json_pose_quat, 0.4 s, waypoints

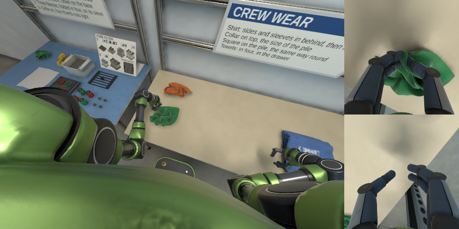R 347 -553 953, 0 0 -100, -85 -53 0, 26, tips 0 -22 146, 12 21 147, -12 21 146. L 520 293 850, 0 0 -100, 69 -72 0, 0, tips 0 10 144, 12 -3 146, -12 -2 145. Base. Head 17 63. Camera 93 18 1690, 43 13 -89, 30 -96 0
{"right": {"position": [0.347, -0.553, 0.953], "rotation": [0.000, -0.874, 0.485, -0.002], "gripper": 0.026, "thumb": [0.000, -0.022, 0.146], "index": [0.012, 0.021, 0.147], "middle": [-0.012, 0.021, 0.146]}, "left": {"position": [0.520, 0.293, 0.850], "rotation": [0.001, -0.928, -0.373, -0.001], "gripper": 0.000, "thumb": [0.000, 0.010, 0.144], "index": [0.012, -0.003, 0.146], "middle": [-0.012, -0.002, 0.145]}, "base": [0.000, 0.000, 0.000], "head": [0.300, 1.098]}

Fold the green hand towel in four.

{"right": {"rotation": [0.000, -0.874, 0.486, -0.002], "gripper": 0.025, "index": [0.012, 0.021, 0.146]}, "left": {"position": [0.527, 0.275, 0.923], "rotation": [0.001, -0.929, -0.371, 0.002], "thumb": [0.000, -0.021, 0.123], "index": [0.012, 0.021, 0.131], "middle": [-0.012, 0.022, 0.131]}, "base": [0.000, 0.000, 0.001], "head": [0.290, 1.098]}
